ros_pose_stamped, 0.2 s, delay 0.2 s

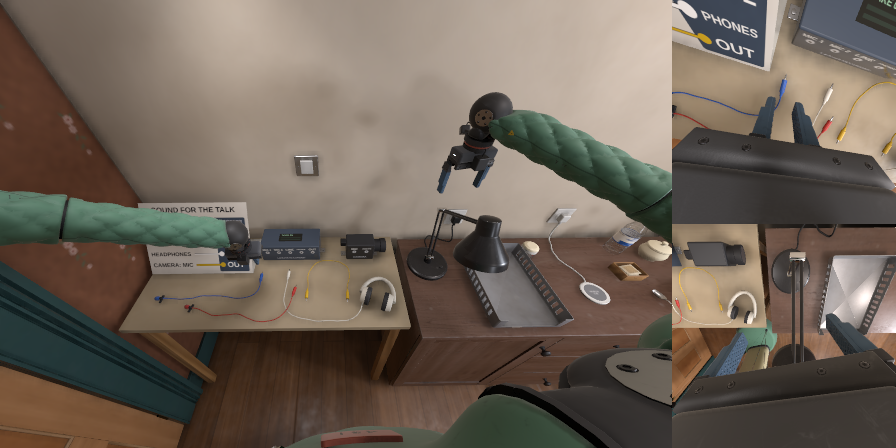R 641 -520 447, 0 0 -100, 0 -100 0, 110. L 754 149 140, 25 -4 -97, -15 -99 0, 25. Base. Camera 145 -23 874, 69 -17 -70, -24 -97 0
right_pose: {position: {x: 0.6411, y: -0.5202, z: 0.4467}, orientation: {x: -1.000, y: 0.000, z: 0.001, w: 0.000}}
right_gripper: {position: 0.1100}
left_pose: {position: {x: 0.7536, y: 0.1488, z: 0.1395}, orientation: {x: 0.989, y: -0.076, z: 0.130, w: 0.012}}
left_gripper: {position: 0.0249}
base: {forward: 0.0000, left: 0.0000, turn_left: 0.000}

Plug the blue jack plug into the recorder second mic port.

right_pose: {position: {x: 0.6409, y: -0.5206, z: 0.4472}, orientation: {x: -1.000, y: 0.000, z: 0.002, w: 0.001}}
left_pose: {position: {x: 0.7640, y: 0.1519, z: 0.0970}, orientation: {x: 0.986, y: -0.082, z: 0.142, w: 0.014}}
base: {forward: 0.0001, left: 0.0001, turn_left: 0.000}
